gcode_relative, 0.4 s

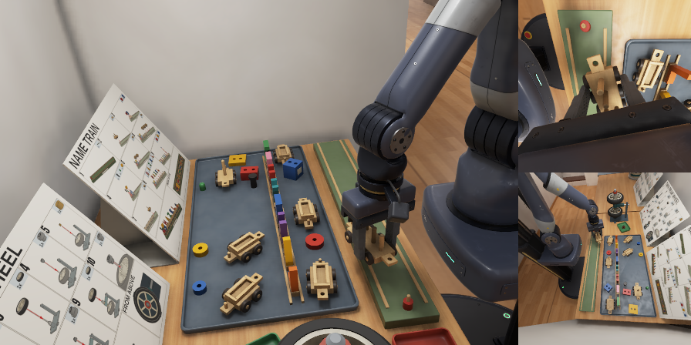R 329 111 87, 1 -1 -100, 95 30 1, 53. Base. Camera 518 661 601, -1 -85 -52, -99 7 -10

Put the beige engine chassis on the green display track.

G91 G1 X-27.9 Y42.1 Z-25.2 A0.1 B0.2 C-13.9 S42.6
